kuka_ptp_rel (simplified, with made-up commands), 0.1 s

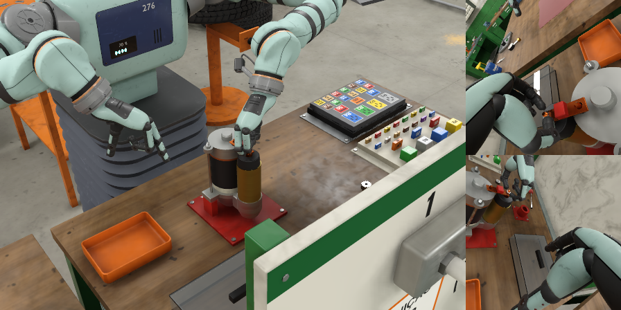R joints 57 74 -29 120 112 -88 42, 454 -213 260, 0 0 -100, 76 65 0, 60, tips 13 -11 103, 13 88 104, 5 37 63. L joints 88 46 -72 100 103 -61 25, 489 -2 186, 0 1 -100, -43 90 0, 5, tips 14 -26 90, 15 -53 91, 6 -36 61. Torso joints 277. Base. Camera 1133 -520 795, -64 48 -60, 62 79 -3

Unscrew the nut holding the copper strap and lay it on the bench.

R: PTP_REL {A1 -0.05, A2 0.04, A3 0.04, A4 0.01, A5 0.01, A6 0.03, A7 -0.04}
R: GRIP(59.9)
L: PTP_REL {A1 -0.95, A2 -2.28, A3 2.31, A4 -5.05, A5 8.89, A6 -5.95, A7 -13.39}
L: GRIP(5.0)
